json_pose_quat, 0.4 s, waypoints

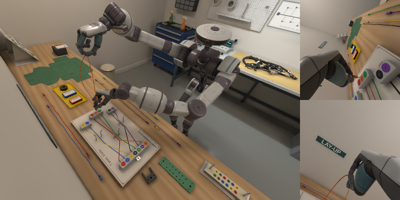R 942 -279 464, 42 0 -91, 91 1 42, 0, tips 24 50 134, 28 65 136, 9 56 79. L 943 -290 106, 61 -14 -78, 0 98 -18, 0, tips 21 -50 153, 25 -70 155, 9 -55 79. Base. Camera 1207 352 777, -59 -45 -67, -68 72 11
{"right": {"position": [0.942, -0.279, 0.464], "rotation": [0.152, 0.687, 0.694, 0.152], "gripper": 0.000, "thumb": [0.024, 0.050, 0.134], "index": [0.028, 0.065, 0.136], "middle": [0.009, 0.056, 0.079]}, "left": {"position": [0.943, -0.290, 0.106], "rotation": [0.322, -0.031, 0.942, -0.084], "gripper": 0.000, "thumb": [0.021, -0.050, 0.153], "index": [0.025, -0.070, 0.155], "middle": [0.009, -0.055, 0.079]}, "base": [0.000, 0.000, 0.000]}

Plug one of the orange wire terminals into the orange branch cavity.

{"right": {"thumb": [0.028, 0.072, 0.119], "index": [0.033, 0.044, 0.121]}, "left": {"position": [0.945, -0.289, 0.098], "thumb": [0.023, -0.066, 0.147], "index": [0.027, -0.055, 0.150]}}
